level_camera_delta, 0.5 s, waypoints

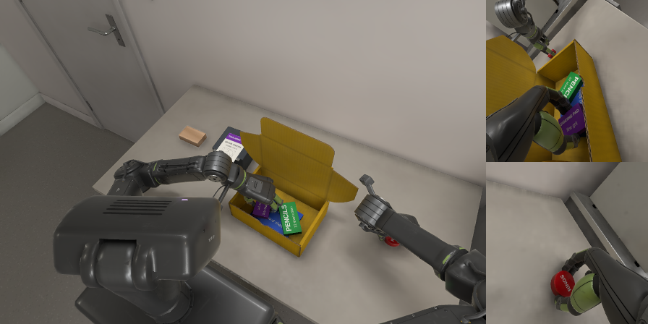R 345 856 352, 1 100 0, 100 -1 5, 44, tips 14 17 125, 24 76 126, 6 76 125, -10 40 66, -22 39 59. L -14 831 452, 6 99 16, -96 2 26, 43, tips 15 -17 124, 24 -74 125, 7 -74 125, -10 -42 56, -22 -42 51. Base. Camera 874, -7 80 60, 100 9 0

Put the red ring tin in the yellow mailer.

R500503500500500500484t502512498i499494499m500496499r500500497l501500497 L500510500500500500508t500505500i500496500m500496500r500500500l501501501 B500500500
